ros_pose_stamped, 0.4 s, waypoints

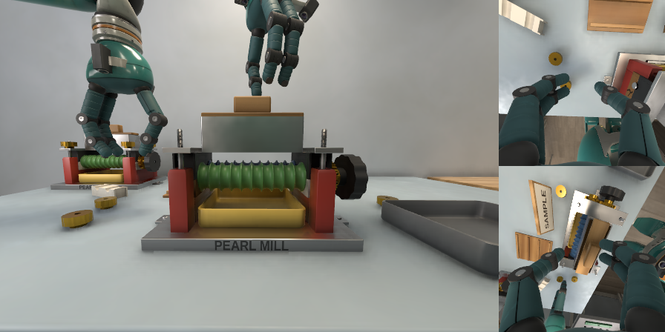R 448 -20 207, 0 0 -100, -94 -34 0, 52, tips 0 -35 145, 12 34 147, -12 34 146. L 455 201 109, 1 0 -100, 0 -100 0, 37, tips 0 28 146, 12 -26 146, -12 -26 147. Base. Head 1 6. Camera 187 1 106, 99 1 -10, 1 -100 0
right_pose: {position: {x: 0.4482, y: -0.0196, z: 0.2065}, orientation: {x: -0.819, y: 0.573, z: 0.002, w: 0.001}}
right_gripper: {position: 0.0516}
right_thumb: {thumb_x: 0.0000, thumb_y: -0.0349, thumb_z: 0.1452}
right_index: {index_x: 0.0115, index_y: 0.0335, index_z: 0.1465}
right_middle: {middle_x: -0.0115, middle_y: 0.0342, middle_z: 0.1462}
left_pose: {position: {x: 0.4549, y: 0.2009, z: 0.1093}, orientation: {x: 1.000, y: 0.002, z: 0.005, w: 0.001}}
left_gripper: {position: 0.0370}
left_thumb: {thumb_x: 0.0000, thumb_y: 0.0278, thumb_z: 0.1456}
left_index: {index_x: 0.0115, index_y: -0.0264, index_z: 0.1462}
left_middle: {middle_x: -0.0115, middle_y: -0.0263, middle_z: 0.1468}
base: {forward: 0.0000, left: 0.0000, turn_left: 0.000}
head: {pan: 0.012, tilt: 0.101}

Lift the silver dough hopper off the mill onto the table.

right_pose: {position: {x: 0.4248, y: 0.0002, z: 0.2016}, orientation: {x: -0.714, y: 0.700, z: -0.001, w: 0.000}}
right_gripper: {position: 0.0548}
right_thumb: {thumb_x: 0.0000, thumb_y: -0.0365, thumb_z: 0.1452}
right_index: {index_x: 0.0115, index_y: 0.0352, index_z: 0.1465}
right_middle: {middle_x: -0.0115, middle_y: 0.0356, middle_z: 0.1463}
left_pose: {position: {x: 0.4549, y: 0.2007, z: 0.1096}, orientation: {x: 1.000, y: 0.002, z: 0.005, w: 0.002}}
left_gripper: {position: 0.0374}
left_thumb: {thumb_x: 0.0000, thumb_y: 0.0282, thumb_z: 0.1448}
left_index: {index_x: 0.0115, index_y: -0.0268, index_z: 0.1463}
left_middle: {middle_x: -0.0115, middle_y: -0.0262, middle_z: 0.1469}
head: {pan: 0.009, tilt: 0.101}
